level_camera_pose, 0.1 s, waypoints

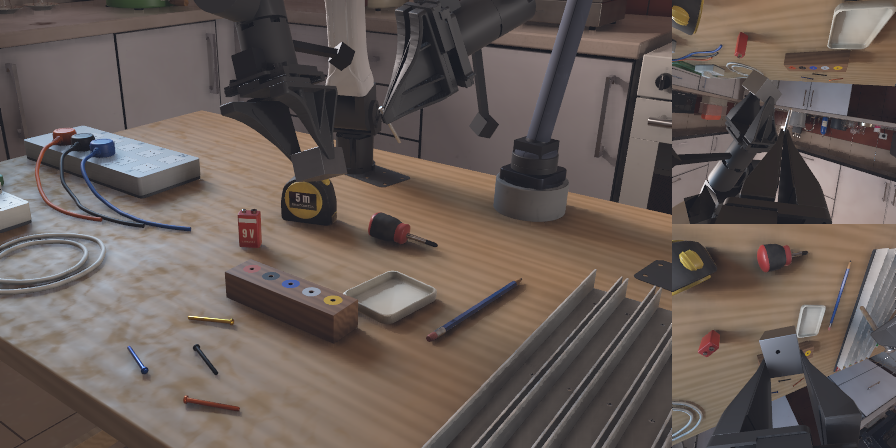R -26 242 768, 22 91 -36, 83 -37 -41, 40. L 62 194 759, -83 40 -38, 41 -1 -91, 3. Camera 377, 0 39 92, 100 0 0
R494560442522591464583463459040 L515548440417540462541499409003

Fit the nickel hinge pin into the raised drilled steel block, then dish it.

R494560442522591464583464458030 L513547449406528482511475404000
